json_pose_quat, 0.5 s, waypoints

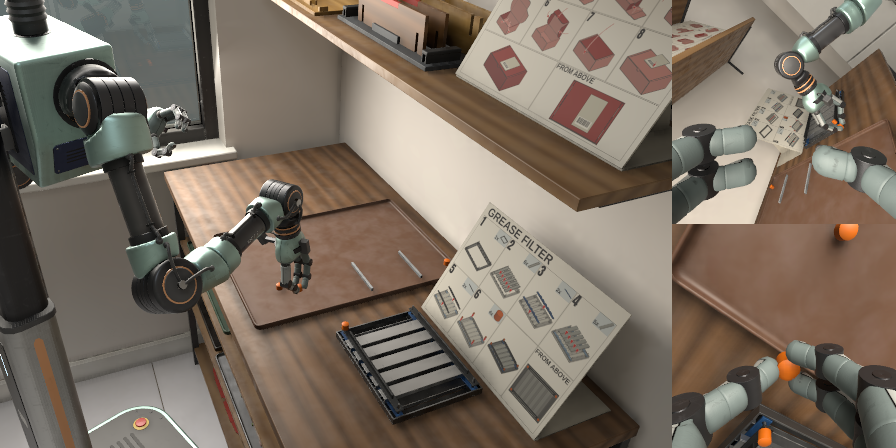R 382 -361 90, 12 -7 -99, 92 38 8, 4, tips 0 -11 144, 12 10 146, -12 10 146. L 355 47 323, 5 -100 -1, -63 -2 -78, 33, tips 0 26 129, 12 -24 130, -12 -24 130. Base. Camera -358 -1225 974, 60 60 -53, 72 -69 2
{"right": {"position": [0.382, -0.361, 0.090], "rotation": [0.070, 0.559, 0.826, 0.004], "gripper": 0.004, "thumb": [0.000, -0.011, 0.144], "index": [0.012, 0.010, 0.146], "middle": [-0.012, 0.010, 0.146]}, "left": {"position": [0.355, 0.047, 0.323], "rotation": [0.216, 0.255, -0.665, 0.668], "gripper": 0.033, "thumb": [0.000, 0.026, 0.129], "index": [0.012, -0.024, 0.130], "middle": [-0.012, -0.024, 0.130]}, "base": [0.000, 0.000, 0.000]}

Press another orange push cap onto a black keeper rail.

{"right": {"position": [0.350, -0.560, 0.097], "rotation": [0.071, 0.692, 0.714, -0.081], "gripper": 0.000, "thumb": [0.000, 0.000, 0.139], "index": [0.012, 0.001, 0.142], "middle": [-0.012, 0.000, 0.142]}, "left": {"position": [0.354, 0.047, 0.324]}}
